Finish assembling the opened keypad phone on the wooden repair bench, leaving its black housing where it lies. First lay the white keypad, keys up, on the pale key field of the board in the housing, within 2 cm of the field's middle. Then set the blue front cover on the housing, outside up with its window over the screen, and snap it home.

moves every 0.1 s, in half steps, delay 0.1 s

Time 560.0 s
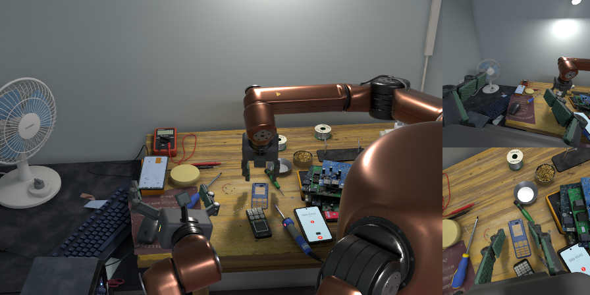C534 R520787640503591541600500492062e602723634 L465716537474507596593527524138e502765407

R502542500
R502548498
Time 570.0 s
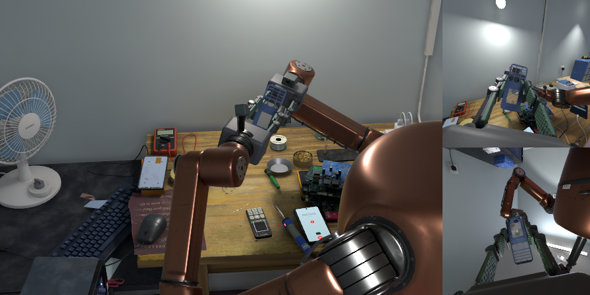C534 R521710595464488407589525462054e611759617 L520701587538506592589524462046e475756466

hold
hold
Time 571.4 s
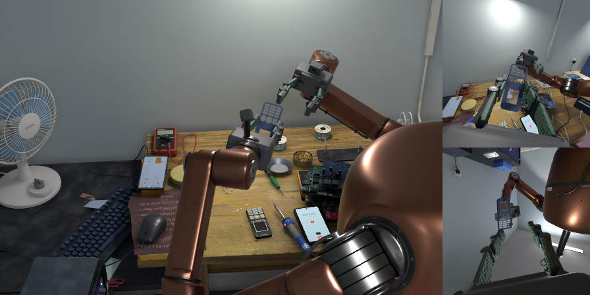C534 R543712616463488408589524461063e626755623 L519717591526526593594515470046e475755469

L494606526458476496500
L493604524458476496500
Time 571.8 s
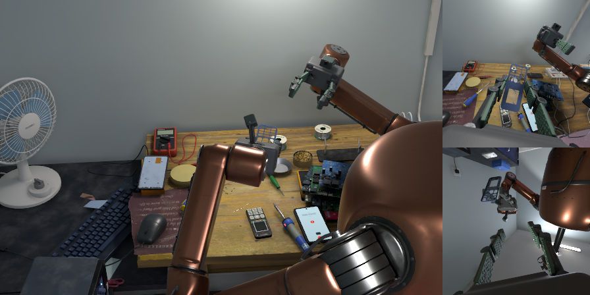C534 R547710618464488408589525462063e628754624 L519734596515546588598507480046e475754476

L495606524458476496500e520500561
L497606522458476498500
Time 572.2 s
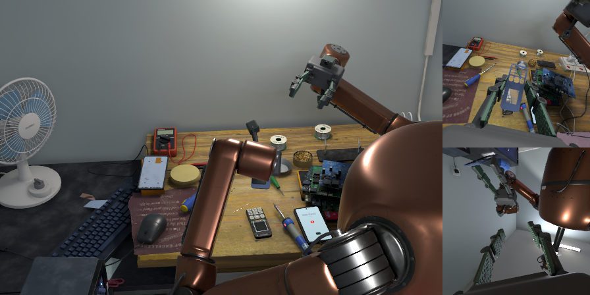C534 R547710618464488408589525462063e628754624 L518751600505564577600502492046e479755486

L497608520460476496500
L497610520460476496500
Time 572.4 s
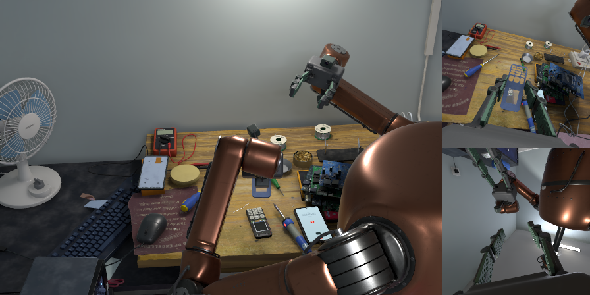C534 R547710618464488407589525462063e628754624 L518760602501572569600500499046e481755490

L497612518460476496500
L497610516460476498500
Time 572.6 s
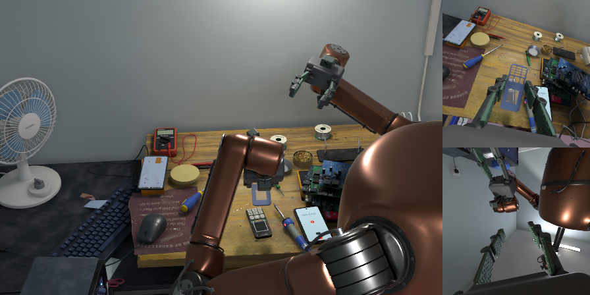C534 R547710618464488407589525462063e628754624 L517769603498579561600499505046e483754495

L499610512462478498500e539506552
L498596508470482498500e537510542
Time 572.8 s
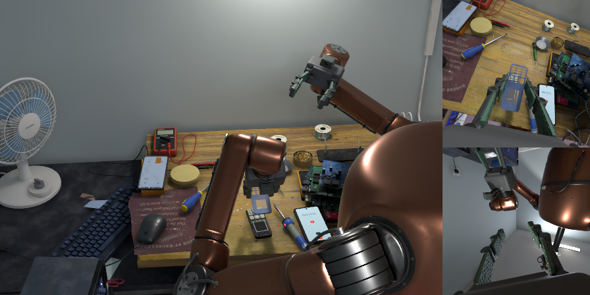C534 R547710618464488407589525462063e628754624 L517778605495586551599499512046e486754499

L500574504478486497500
L500548500486490499500
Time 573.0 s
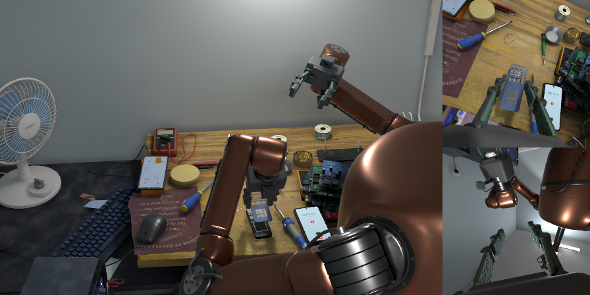C534 R547710618464488407589525462063e628754624 L517785606493590543599500517046e489755502

hold
L500510498
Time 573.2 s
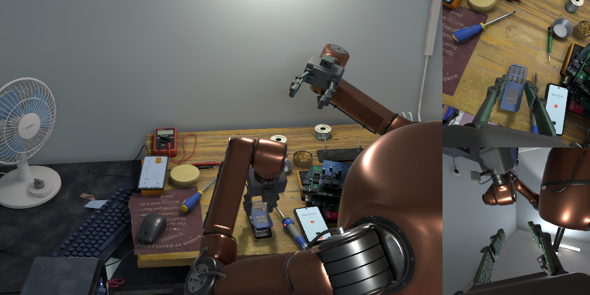C534 R547710618464488407589525462063e628754624 L517790606492592539598500520046e490756503

hold
hold
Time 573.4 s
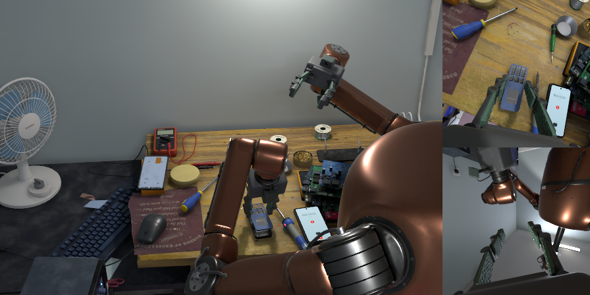C534 R547710618464488407589525462063e628754624 L517790606492592539598500520046e490756503

hold
hold
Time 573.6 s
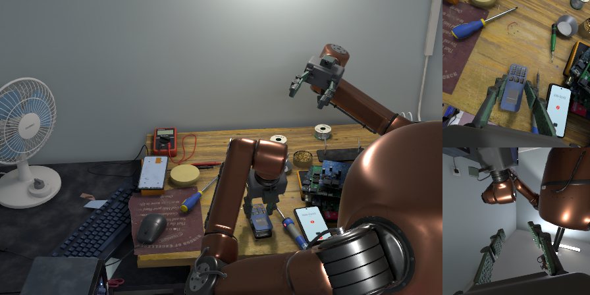C534 R547710618464488407589525462063e628754624 L517790606492592539598500520046e490756503

L500502502
L498506502
L498512504
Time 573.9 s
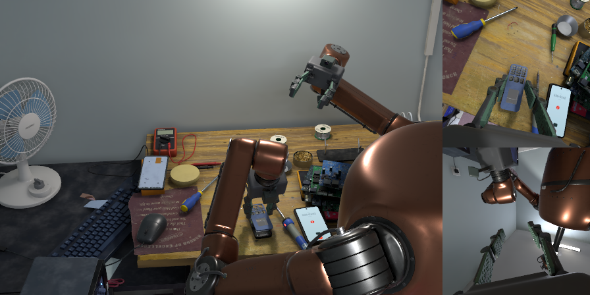C534 R547710618464488407589525462063e628754624 L517790606492592539598500520046e490756503

L498514504
L498514502
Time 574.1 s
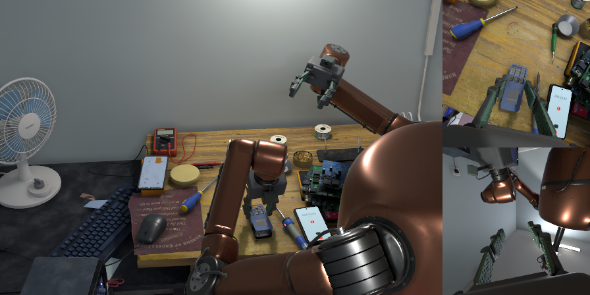C534 R547710618464488407589525462063e628754624 L517792606492592539598500520046e490756503

hold
L500506500
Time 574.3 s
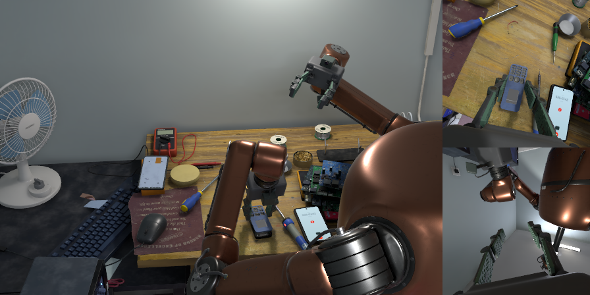C534 R547710618464488407589525462063e628754624 L516793606492592539598500520046e490756503

hold
hold
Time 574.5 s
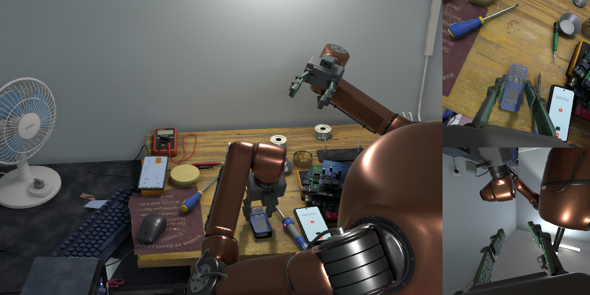C534 R547710618464488407589525462063e628754624 L516793606492592539598500520046e490757503

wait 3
L500500500
L500502500
L500504498
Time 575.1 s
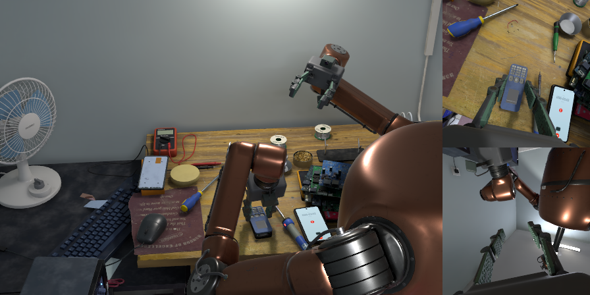C534 R547710618464488407589525462063e628754624 L516793606492592539598500520046e490757503

L500504498
L500504498
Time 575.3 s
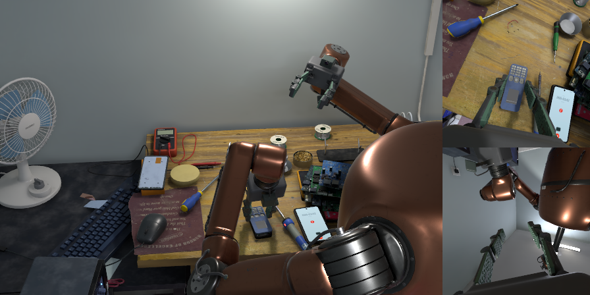C534 R547710618464488407589525462063e628754624 L516794606492592539598500520046e490757503

L500504500
L500504500
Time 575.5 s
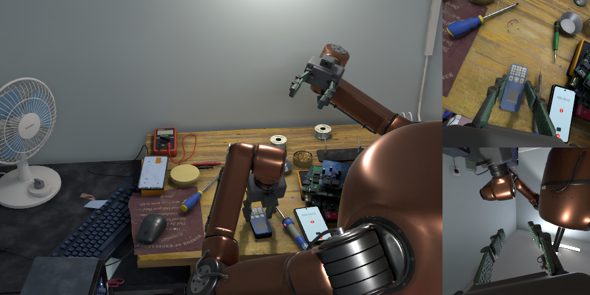C534 R547710618464488407589525462063e628754624 L516794606492592539598500520046e490757502

hold
hold
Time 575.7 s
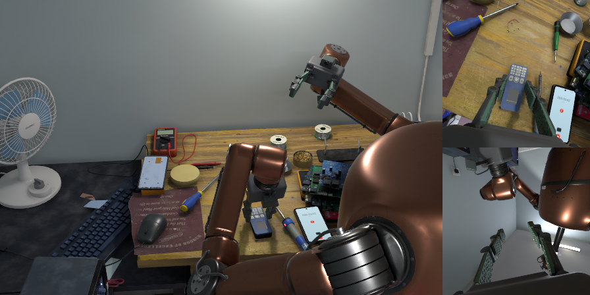C534 R547710618464488407589525462063e628754624 L516794606492592539598500520046e490757502

hold
L500502498
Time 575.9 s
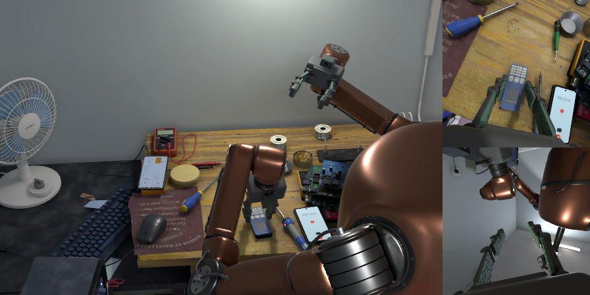C534 R547710618464488407589525462063e628754624 L516794606492592539598500520046e490757502

L500506498
L500510498
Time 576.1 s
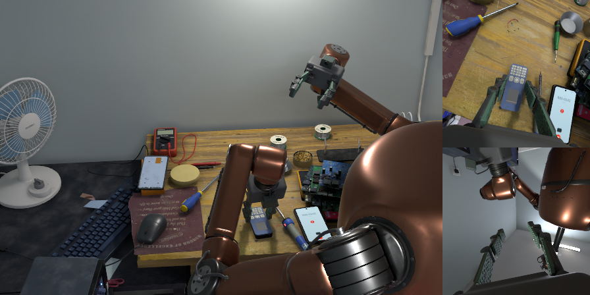C534 R547710618464488407589525462063e628754624 L516794606492592539598500520046e490757502

L500512500
L500516500
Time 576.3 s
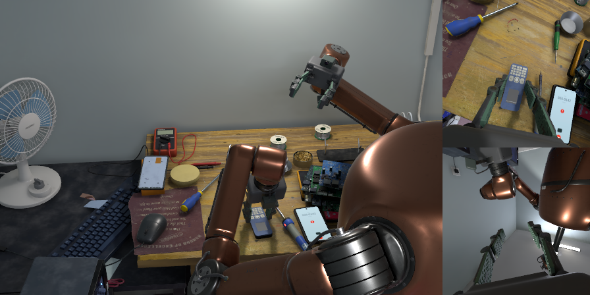C534 R547710618464488407589525462062e628754624 L516795606492591540598500520046e490757502

L500520500
L500526500
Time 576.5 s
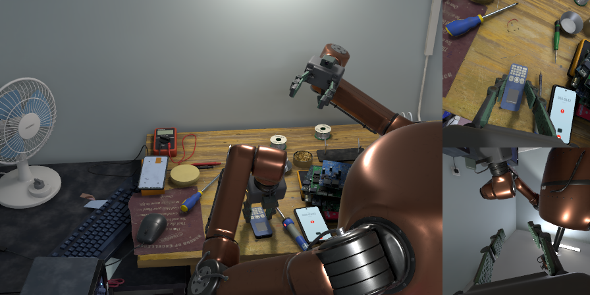C534 R547710618464488407589525462063e628754624 L516795606492591540598500520046e490757502

L500530498
L498532498
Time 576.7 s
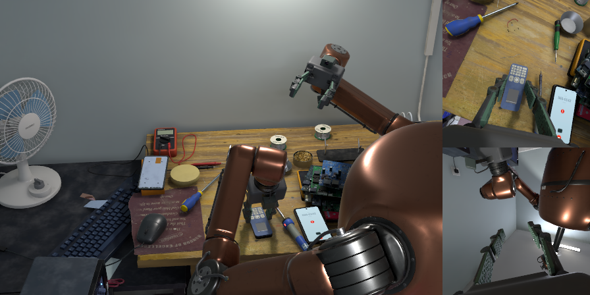C534 R548710618464488407589525462063e628754624 L517795606492591540598500520046e491757502

hold
hold
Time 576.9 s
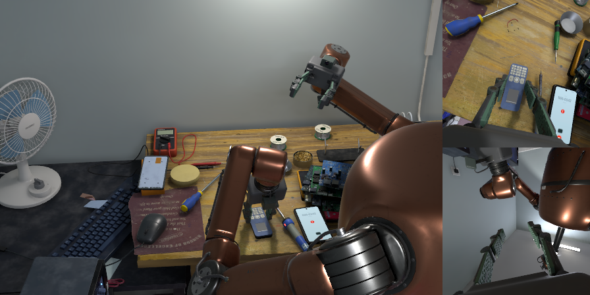C534 R548710618464488407589525462063e628754624 L517795606492591540598500520046e490758502

L498502502500500500500
L498500500498500500500
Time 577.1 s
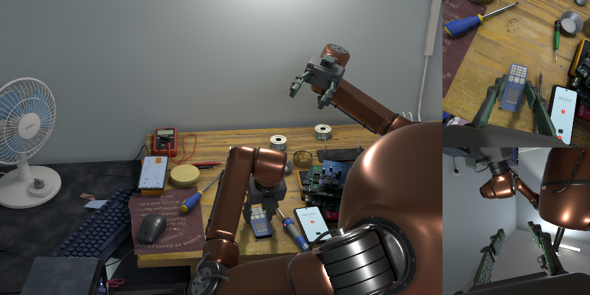C534 R548710618464488407589525462063e628754624 L517795606492591540598500520046e490758502

hold
L500500500
